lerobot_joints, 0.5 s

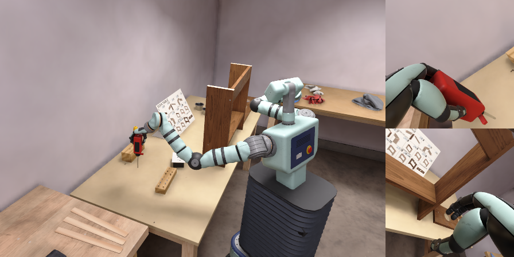R joints 109 0 92 139 23 -162 -26, 425 -391 1020, 26 0 -97, 97 0 26, 50, tips 12 8 104, 18 70 105, 3 70 106. L joints 54 53 23 74 47 -110 54, 591 614 998, 11 11 -99, -71 -69 -16, 37, tips 13 -16 105, 17 -67 106, 3 -64 106. Torso joints 173. Base. Camera -569 1222 1787, 67 -58 -47, -64 -77 4
{"right_j1.pos": 109.0, "right_j2.pos": -0.3, "right_j3.pos": 92.4, "right_j4.pos": 138.5, "right_j5.pos": 23.0, "right_j6.pos": -162.2, "right_j7.pos": -26.5, "right_grip.pos": 62, "right_thumb_x.pos": 12.4, "right_thumb_y.pos": 7.9, "right_thumb_z.pos": 104.3, "right_index_x.pos": 17.9, "right_index_y.pos": 70.5, "right_index_z.pos": 105.3, "right_middle_x.pos": 2.9, "right_middle_y.pos": 70.3, "right_middle_z.pos": 105.6, "left_j1.pos": 54.1, "left_j2.pos": 53.0, "left_j3.pos": 22.6, "left_j4.pos": 73.9, "left_j5.pos": 47.1, "left_j6.pos": -109.5, "left_j7.pos": 53.5, "left_grip.pos": 46, "left_thumb_x.pos": 12.7, "left_thumb_y.pos": -15.8, "left_thumb_z.pos": 104.6, "left_index_x.pos": 17.1, "left_index_y.pos": -67.1, "left_index_z.pos": 106.0, "left_middle_x.pos": 2.9, "left_middle_y.pos": -64.5, "left_middle_z.pos": 105.6, "t1.pos": 172.6, "forward.pos": 0.0, "left.pos": 0.0, "turn_left.pos": 0.0}

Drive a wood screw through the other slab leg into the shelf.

{"right_j1.pos": 107.5, "right_j2.pos": -1.6, "right_j3.pos": 91.6, "right_j4.pos": 137.7, "right_j5.pos": 22.9, "right_j6.pos": -160.5, "right_j7.pos": -25.7, "right_grip.pos": 62, "right_thumb_x.pos": 13.0, "right_thumb_y.pos": 7.1, "right_thumb_z.pos": 104.2, "right_index_x.pos": 17.9, "right_index_y.pos": 70.5, "right_index_z.pos": 105.3, "right_middle_x.pos": 2.9, "right_middle_y.pos": 70.4, "right_middle_z.pos": 105.7, "left_j1.pos": 55.0, "left_j2.pos": 53.1, "left_j3.pos": 21.4, "left_j4.pos": 71.5, "left_j5.pos": 46.2, "left_j6.pos": -107.6, "left_j7.pos": 52.8, "left_grip.pos": 28, "left_thumb_x.pos": 13.2, "left_thumb_y.pos": -42.7, "left_thumb_z.pos": 96.6, "left_index_x.pos": 17.1, "left_index_y.pos": -64.1, "left_index_z.pos": 106.0, "left_middle_x.pos": 3.6, "left_middle_y.pos": -50.4, "left_middle_z.pos": 101.6, "t1.pos": 172.5, "forward.pos": -56.2, "left.pos": -28.9, "turn_left.pos": 7.5}
